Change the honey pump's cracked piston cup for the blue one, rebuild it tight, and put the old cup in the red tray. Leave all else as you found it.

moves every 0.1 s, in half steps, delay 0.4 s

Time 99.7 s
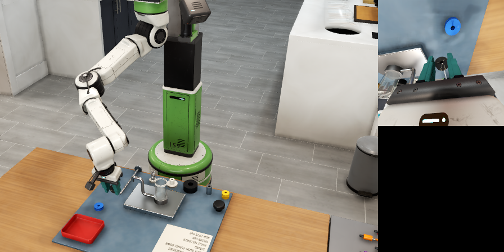C530 R437750562507597523405499532032e410674628

R468494439446500517500
R470500439448500516500e490532531
R468504439446500519500e498540531
R469508441446500519500
R469512441446500519500
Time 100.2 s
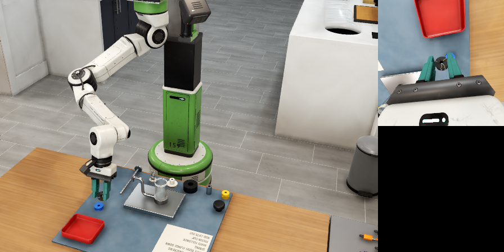C530 R428746544490595472405500532032e401677639

R469520441446500519500
R471528445446500519500
R479544460458500515500
R487558475473500509500
R493552489487500506500
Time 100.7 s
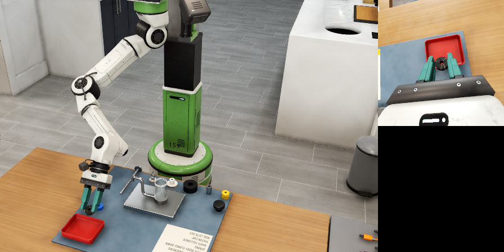C530 R421747530478572435405500532032e402686645

R496538498
R498518502
hold
hold
R498504502502500500514
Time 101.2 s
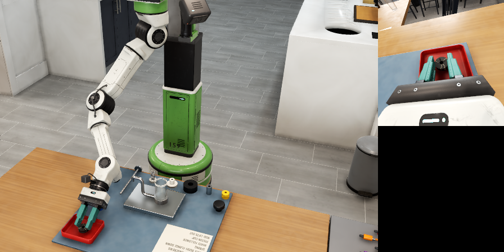C530 R417758522472550418405500532032e415704648

hold
hold
hold
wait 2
R500496502
R505482511506502497500
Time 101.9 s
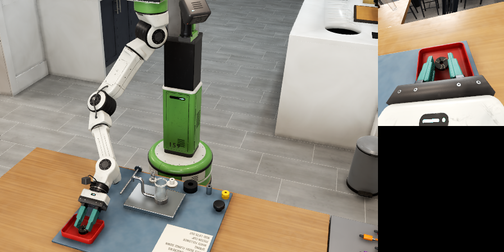C530 R417760522472550418405500532039e416705648

R511466527515502494500
R522454548527500491500
R531452569539500487500
R541462588548500484500
R546474597552500482500
